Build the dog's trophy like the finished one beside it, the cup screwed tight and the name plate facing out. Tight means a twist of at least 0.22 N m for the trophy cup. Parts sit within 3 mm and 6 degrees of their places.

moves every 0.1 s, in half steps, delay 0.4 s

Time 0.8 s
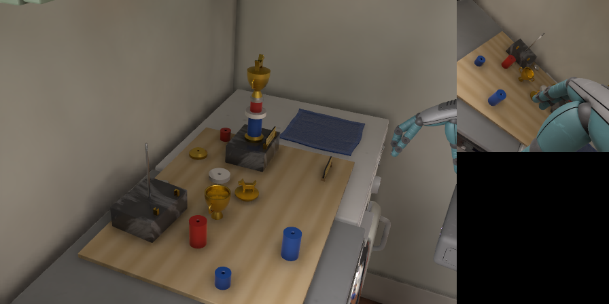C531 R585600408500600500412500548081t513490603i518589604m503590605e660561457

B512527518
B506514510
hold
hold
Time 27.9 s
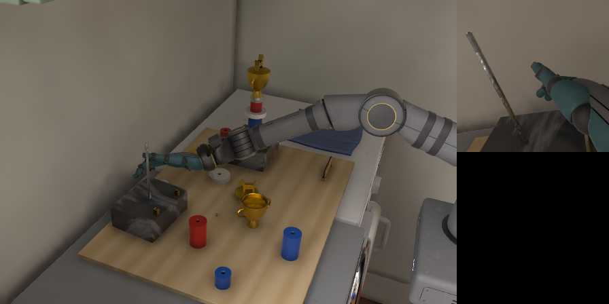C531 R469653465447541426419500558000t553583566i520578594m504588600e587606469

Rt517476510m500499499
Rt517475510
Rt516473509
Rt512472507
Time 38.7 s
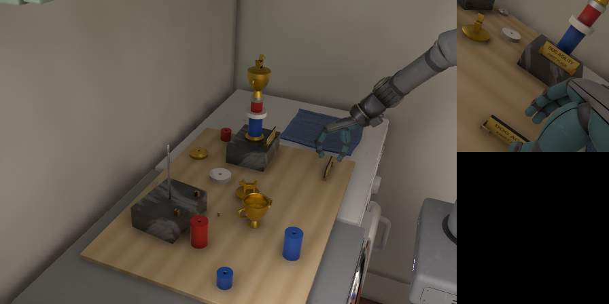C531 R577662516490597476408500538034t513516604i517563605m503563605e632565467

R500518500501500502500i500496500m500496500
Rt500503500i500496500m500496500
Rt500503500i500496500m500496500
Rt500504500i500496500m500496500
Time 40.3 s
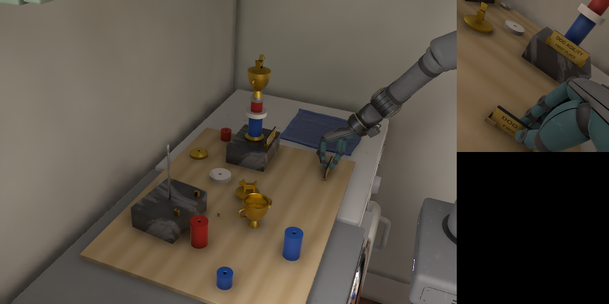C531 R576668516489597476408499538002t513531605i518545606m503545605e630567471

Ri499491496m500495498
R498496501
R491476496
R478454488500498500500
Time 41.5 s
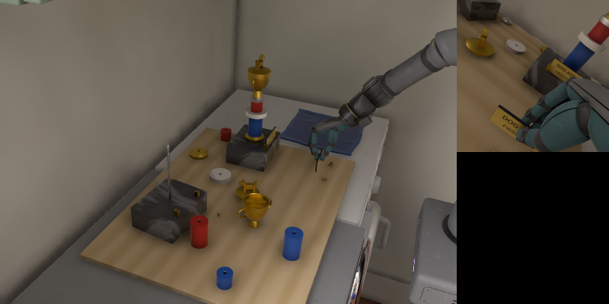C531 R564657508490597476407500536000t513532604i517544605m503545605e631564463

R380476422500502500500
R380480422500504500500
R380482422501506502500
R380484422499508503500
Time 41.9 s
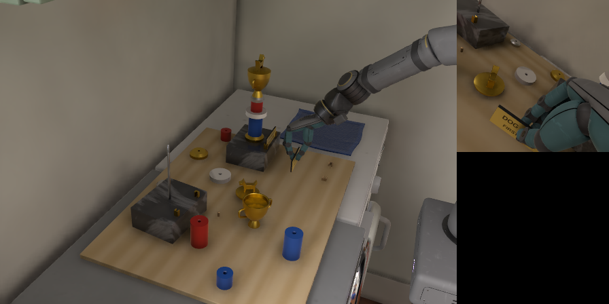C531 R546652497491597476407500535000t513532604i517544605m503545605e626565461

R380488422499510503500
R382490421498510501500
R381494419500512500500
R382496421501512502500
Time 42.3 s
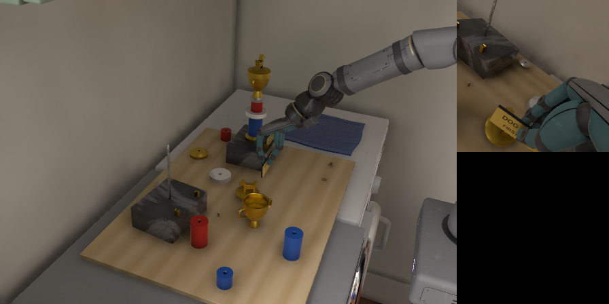C531 R527649485491597476407500537000t513532604i517544605m503545605e618568458

R383502418501512502500
R386504421501512502500
R403508428
R423510440501506502500
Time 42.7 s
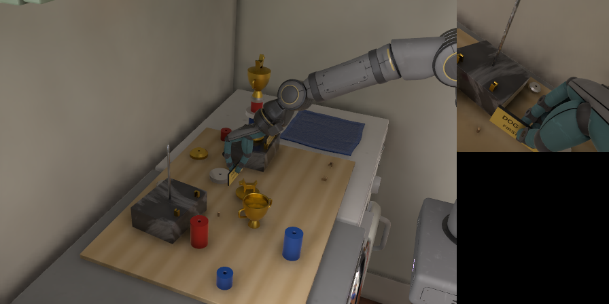C531 R508647472490597476409501542000t513532604i517544605m503545605e605574451

R452508464
R477504480
hold
hold
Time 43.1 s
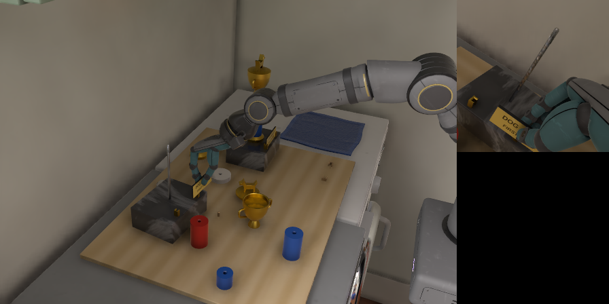C531 R491648460488597477412500547000t513532604i517544605m503545605e594585444

hold
hold
hold
hold
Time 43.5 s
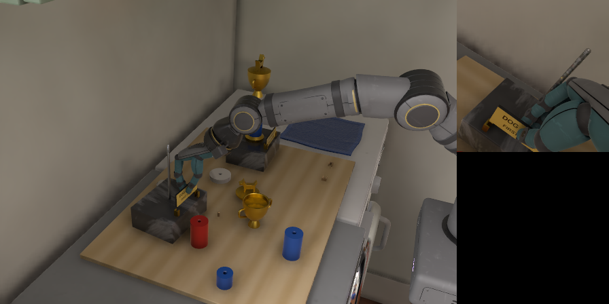C531 R486649456487597478412500548000t513532604i517544605m503545605e592587443

R502498504
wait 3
R504500500504504503500
R506502499507506505500
R506508499
R503512501504502504500
R501516502
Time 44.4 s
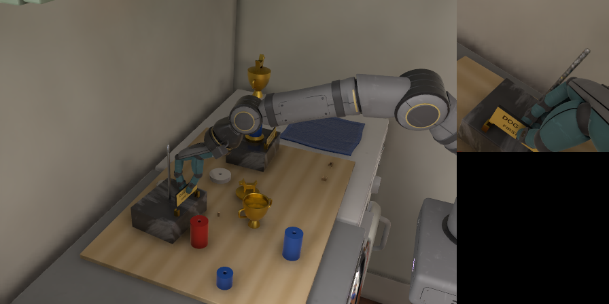C531 R487649456487597478412499548000t513532604i517544605m503545605e592587443

R501518502
R501520502
R501520502
R502516504
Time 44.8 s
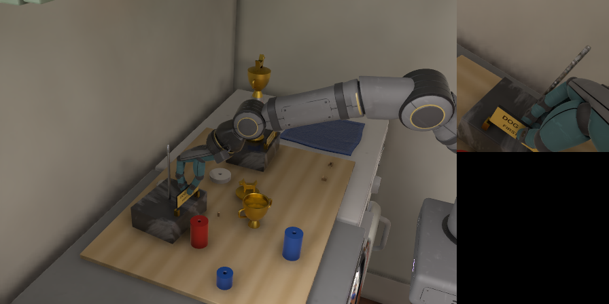C531 R487650456484597481413496550000t513532604i517544605m503545605e593586440

hold
hold
hold
R503492505
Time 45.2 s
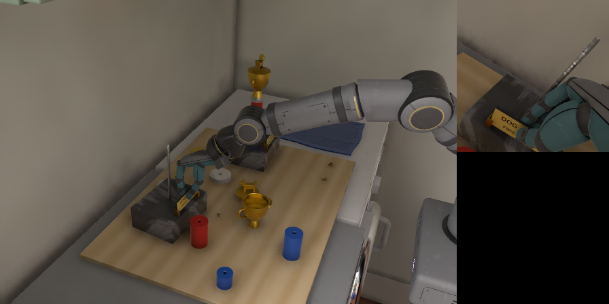C531 R487653456484597481413495550000t513532604i518544605m503544605e592587440

R503482505497500499500
R504478507491500505500
R505480509482500509500
R505488509478500514500
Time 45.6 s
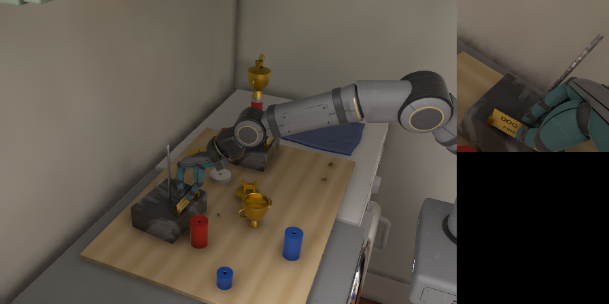C531 R487653456483597481413495550000t513533604i518544605m503545605e593587440

R504496507478500514500t500512496i499492497m501495497
R503500505482500509500
hold
hold
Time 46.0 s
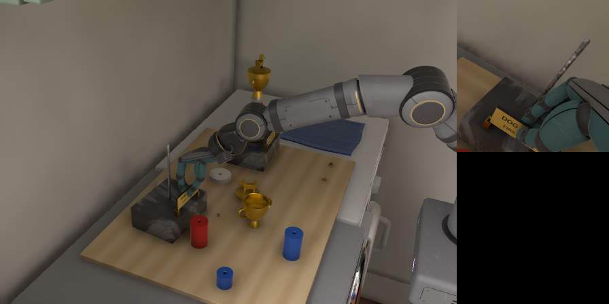C531 R487650457480595475414495550000t513533604i518544605m503545605e594585444

hold
hold
R498494501505498497500
R496490497509494495500
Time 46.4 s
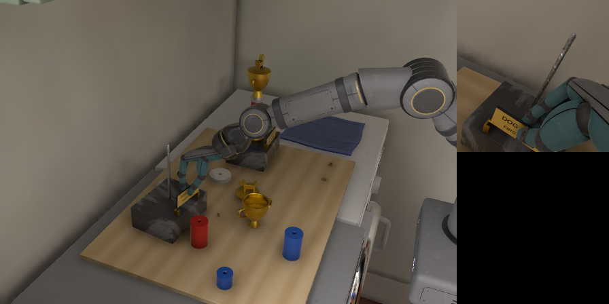C531 R488651457477592468414496550000t513533604i517544605m503545605e595583448

R496496497511494495500
R498506496
R500512500
R500516500
R501518502
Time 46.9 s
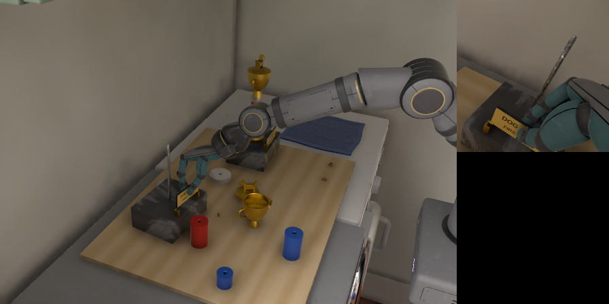C531 R487650457478593470413496549000t513533604i517544605m503545605e595584447

R501520502
R501516502
hold
hold
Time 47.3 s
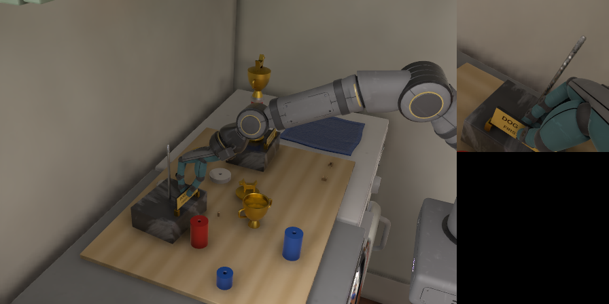C531 R487652456480594472412496548000t513533604i517544605m503545605e594585446

R501500502
hold
hold
R501500502t500506498i500495498m500498499
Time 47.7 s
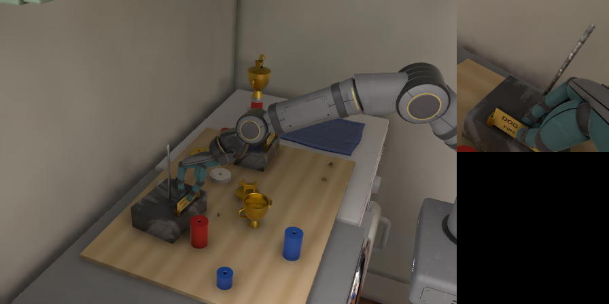C531 R487654456480594472412496548000t513533604i517544605m503545605e593586447

R501502502t499500500i500499500m500499500
Rt500499500i500501500m500501500
Rt500499500i500502500m500502500
Rt500498500i500502500m500503500
Rt500497500i500503500m500503500
Rt500494500i500507500m500506500
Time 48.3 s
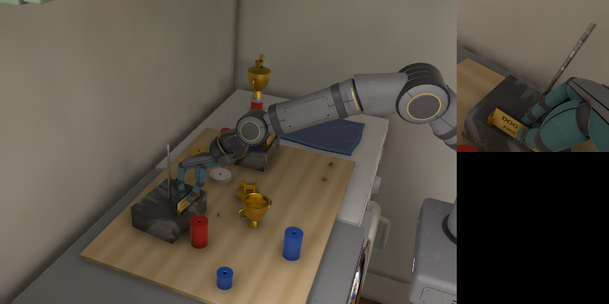C531 R487655456480594472412496548001t512531604i517545606m503545605e593586447

Rt500496500
Rm500504500
R503496505500502500500i501502500
R511480521498506501500
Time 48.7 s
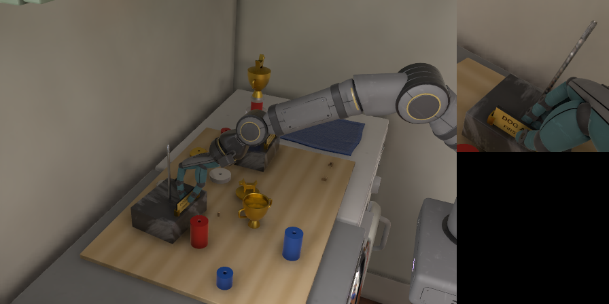C531 R487655456480594472412496548007t512529604i517548605m503548605e593586447

R520460544498512501500
R528444578496524502500
R532438603495536503500
R526446619492544502500
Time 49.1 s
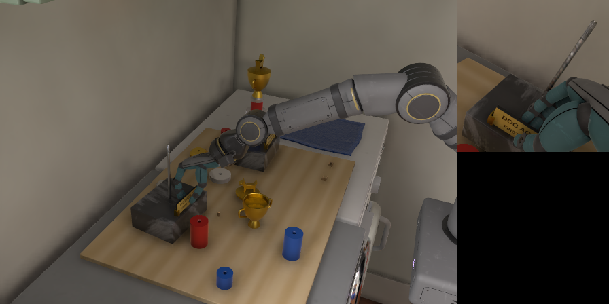C531 R487655457480594472412496548015t512526604i517554605m503553605e594585447

R521460626490548503500
R513476628491550505500
R509492625492550506500
R505504621493550508500
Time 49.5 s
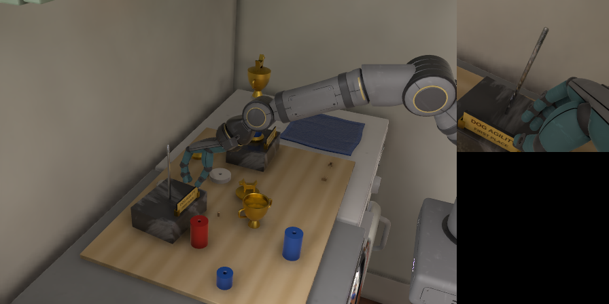C531 R491647468475593473420496559016t512526604i518554605m503553605e597581448

R501516618493550508500
R500528616494550510500
R500540614494550510500
R499554613495550512500
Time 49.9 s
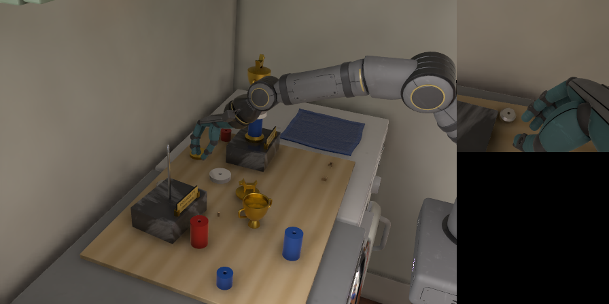C531 R493643488466591476438498579016t512526604i518554605m503553605e596583450

R497568609495550512500
R494580608496548513500
R491584607496546513500
R489576598497536513500
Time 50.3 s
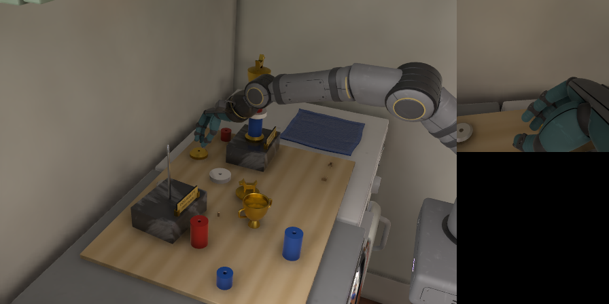C531 R492647506456588483462499592016t512526604i518554605m503553605e590591452

R490562581498526510500
R493540553
hold
hold
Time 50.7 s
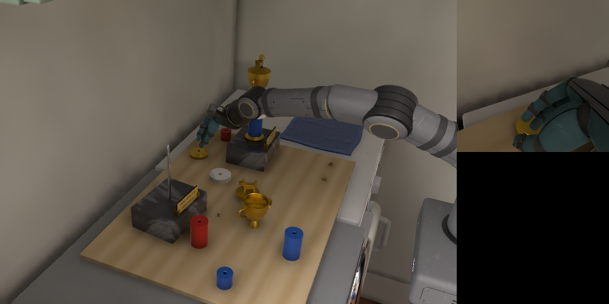C531 R491661526446584494489500599016t512526604i518554605m503553605e583606458

hold
R501500502
hold
hold
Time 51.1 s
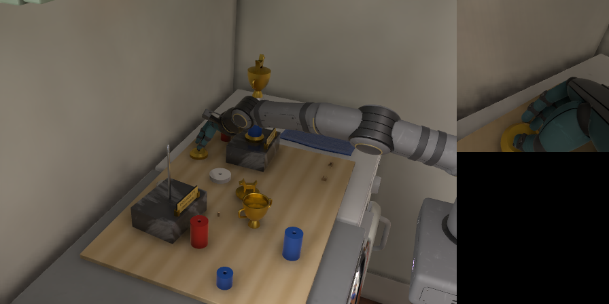C531 R490666532444583497495500600016t512526604i518554605m503553605e583614463

Rt500496501i499505501m500497498
Rt500485502i498517502m501488488
Rt500473501i496528500m501483473
Rt501470498i496528497m501489467
Rt501478496i497519496m501496472
Rt500488497
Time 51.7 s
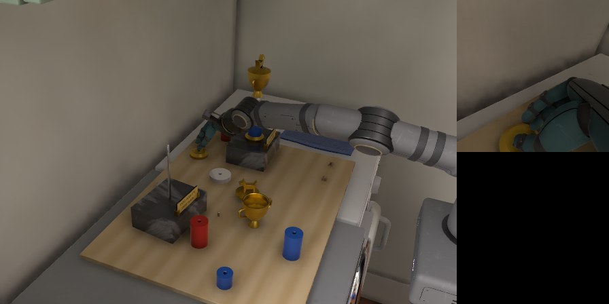C531 R490666532444583497495500600018t512523605i517557606m503551603e583614463

Rm501500493
hold
Rt500499500
hold
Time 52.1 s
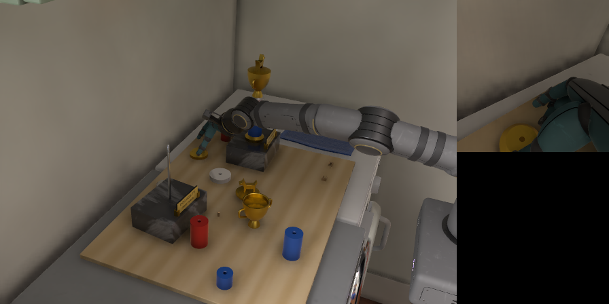C531 R490666532444583497495500600057t513493604i513587604m505537567e583614463

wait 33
R502518499500502500500t500501500i499496501
R501534497t500506501i499488502
R501540497t500511501i500483501
R499530498t500515501i500486501
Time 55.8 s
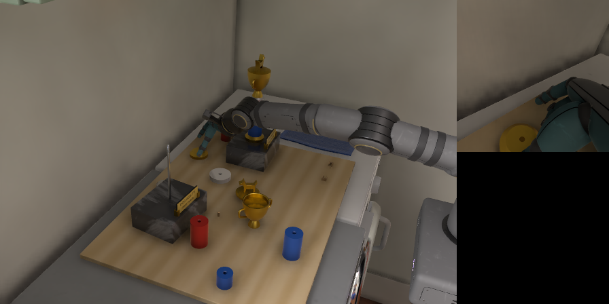C531 R490666532444583497495500600061t512489603i513589604m506537562e583614463

R500518500t500513500i500489500
Rt500512500i500495500
Rt500506500i500496500
Rt500501500i501500500
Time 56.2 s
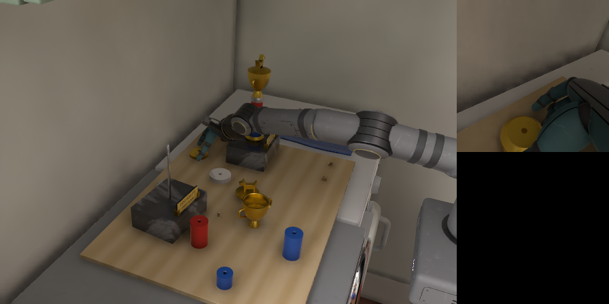C531 R490671532444583498496500600042t513500605i513573605m506537562e582617463

Rt500504500i501495500m500500499
Rt500508499i501491499m500500497
R500496500
R496474493500494500500t499510499i500491499m500500497
R494444483500488500500m500500497
R491410464500478500500t500510500
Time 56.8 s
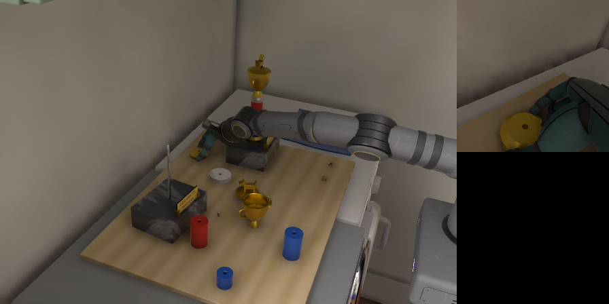C531 R490672532444583498496500600033t514508604i513568605m506537561e582618463

R491390446500468500500m500500497
R491384428500462500500e526402476
R491386415500458500500
R492392403500462500500m500500498
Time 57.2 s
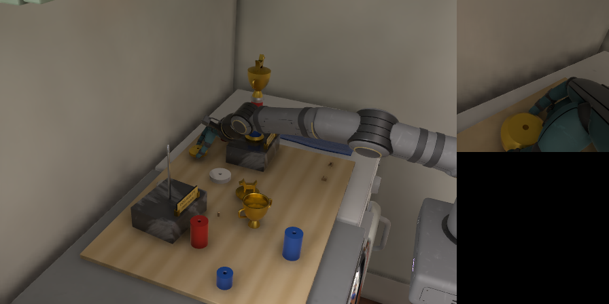C531 R489665530444583495491500600032t512508604i513568605m506537558e583612462

R492396396500468500500
R493402389500478500500
R495408384500486500500m500501498
R493414380500498500500
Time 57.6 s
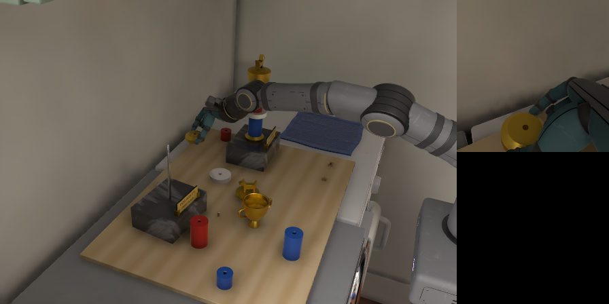C531 R487648517446583484471500596032t512508605i513568605m506537555e587597458

R492418378500506500500
R491424375500516500500
R486430370500524500500
R476442369500532500500
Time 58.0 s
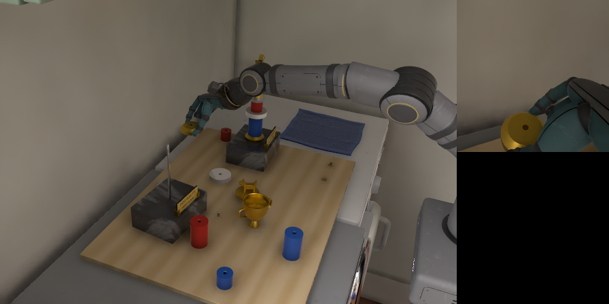C531 R486633499448583479462499592032t512508605i513568605m506538553e592588449

R467458369500534500500
R462480385500530500500
R465502408500524500500
R476510443
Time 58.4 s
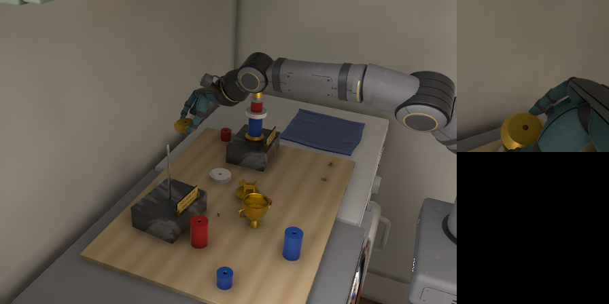C531 R484622479446583484472500596032t512508605i513568605m506538552e593588436

hold
hold
hold
Rt502510499
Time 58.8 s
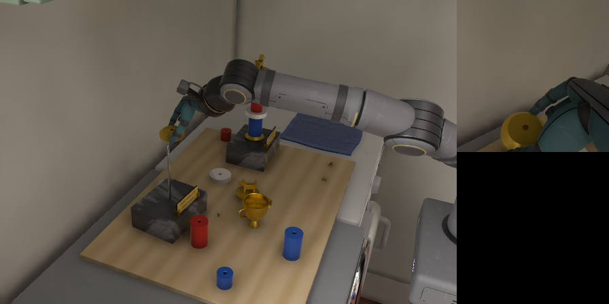C531 R478620463445583492486500599032t512508605i513568605m506538552e587598433

hold
R501500502
R501508502496500502500
R501516502
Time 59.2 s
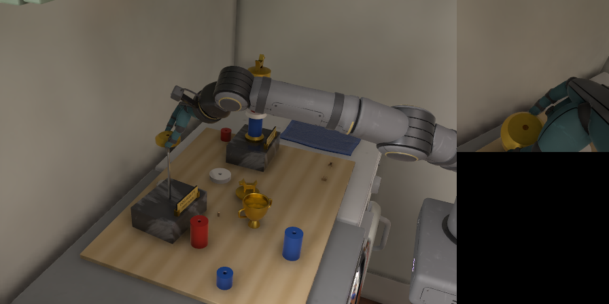C531 R478621462445583493487500599032t513508605i513568605m506538552e586599434

R502526504496500502500
R502534504
R502558504
R501582502
